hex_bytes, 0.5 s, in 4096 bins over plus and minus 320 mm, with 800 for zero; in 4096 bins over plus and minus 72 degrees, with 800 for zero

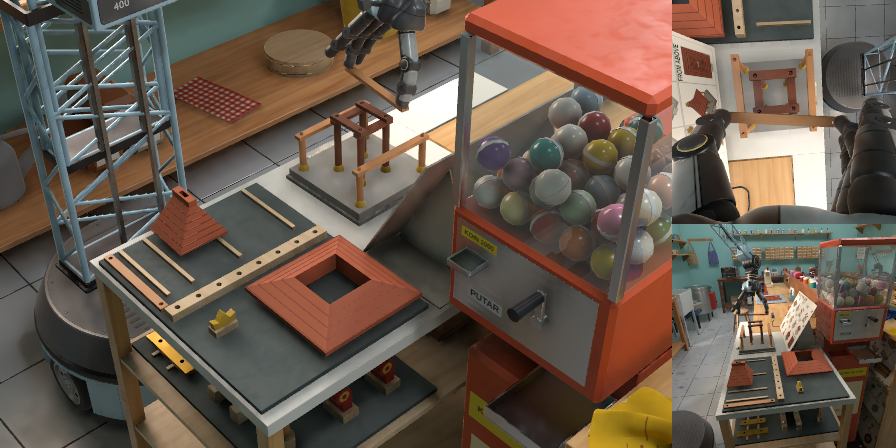R 51 984 1702, -32 93 -19, -56 -2 83, 143, tips 0 -85 176, 30 108 170, 0 81 178, -30 96 176. Camera 2041, -1 62 79, 100 2 0

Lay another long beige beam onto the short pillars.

6E57ED8EF839801773293800800800800800800800800800800800800
